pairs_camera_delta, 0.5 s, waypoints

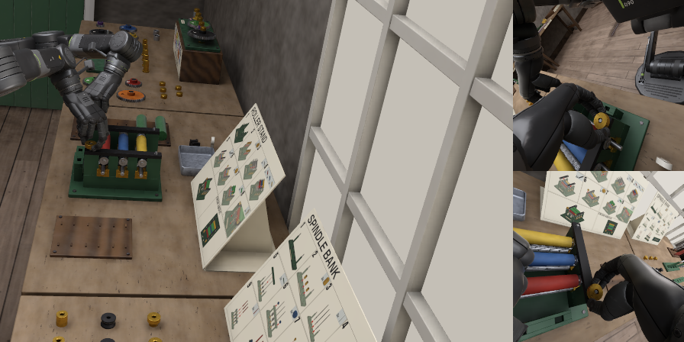R -431 -74 1737, -15 89 44, 87 33 -36, 23, tips 15 27 124, 24 65 125, 7 65 126, -10 43 56, -22 42 51. L -456 -146 1874, -16 88 44, 46 -33 82, 24, tips 16 -27 125, 24 -65 126, 6 -66 126, -10 -42 58, -22 -41 52. Base. Camera 918, 15 -88 -45

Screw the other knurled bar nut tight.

R: position x=+1 y=+1 z=+1 rotation rx=+1.5 ry=-6.0 rz=-3.1 grip=+1 thumb thumb_x=+0 thumb_y=-1 thumb_z=+0 index index_x=+0 index_y=+1 index_z=+0 middle middle_x=+0 middle_y=+1 middle_z=+0 ring ring_x=+0 ring_y=+0 ring_z=+0 little little_x=+0 little_y=+0 little_z=+0 | L: position x=+0 y=+1 z=+1 rotation rx=+1.0 ry=-6.1 rz=-3.0 grip=+1 thumb thumb_x=+0 thumb_y=+1 thumb_z=+0 index index_x=+0 index_y=-1 index_z=+0 middle middle_x=+0 middle_y=-1 middle_z=+0 ring ring_x=+0 ring_y=+0 ring_z=+1 little little_x=+0 little_y=+1 little_z=+2 | base forward=+0 left=+0 turn_left=+0.0
